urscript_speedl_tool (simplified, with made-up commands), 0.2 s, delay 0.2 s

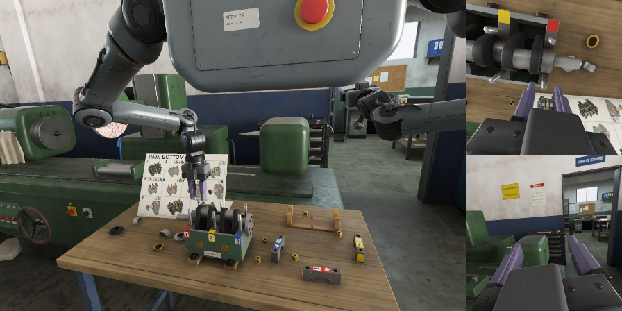R 424 38 906, 11 -19 97, 99 -10 -13, 80. L -151 385 830, -1 100 0, -95 -1 31, 32. Base. Camera 1370, -1 28 96, 100 5 0

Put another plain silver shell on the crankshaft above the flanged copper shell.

right: speedl(in_tool([0.000, 0.000, 0.000, 0.00, 0.00, 0.00]), a=5)
right: rq_move(38)
left: speedl(in_tool([0.005, 0.011, -0.013, 0.00, -0.01, -0.02]), a=5)
left: rq_move(168)
set_base([0.000, 0.000, 0.00])
